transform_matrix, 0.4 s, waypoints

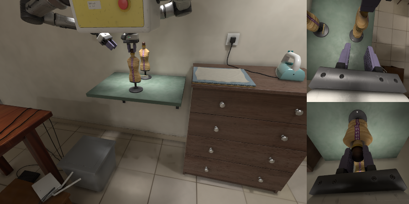R 348 102 1119, 0 0 -100, -13 99 0, 25. L 360 247 1137, 0 -70 -71, -100 1 0, 35. Base. Camera -642 -304 1340, 83 23 -51, 25 -97 -3
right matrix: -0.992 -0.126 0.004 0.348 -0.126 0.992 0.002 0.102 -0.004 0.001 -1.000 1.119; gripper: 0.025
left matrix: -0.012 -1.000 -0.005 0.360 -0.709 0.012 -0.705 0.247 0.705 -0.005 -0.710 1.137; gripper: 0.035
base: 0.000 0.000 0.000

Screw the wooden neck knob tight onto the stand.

right matrix: -0.759 0.651 0.004 0.349 0.651 0.759 0.000 0.101 -0.003 0.002 -1.000 1.119; gripper: 0.014
left matrix: -0.011 -1.000 -0.005 0.360 -0.709 0.011 -0.705 0.247 0.705 -0.004 -0.709 1.137
